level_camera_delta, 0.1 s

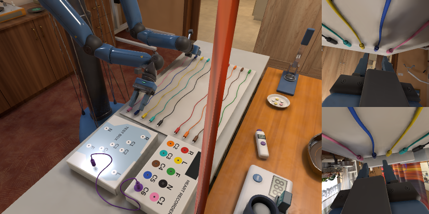R -117 627 723, -39 57 -72, 88 0 -48, 43. L 206 626 1226, 44 57 69, -84 0 54, 43. Base. Camera 677, -1 66 75, 100 1 0

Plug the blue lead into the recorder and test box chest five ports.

R500502501500500500488 L501502501500500500488 B500500500
